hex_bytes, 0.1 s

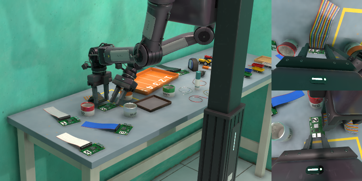R -65 826 1927, -43 78 -46, -73 0 69, 30. L -129 807 1908, 9 99 -9, 68 1 73, 54. Base. Camera 843, 1 37 93, 100 -4 0

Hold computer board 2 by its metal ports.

800800800800800800FFF8067F980F7FC7F0800988800800800
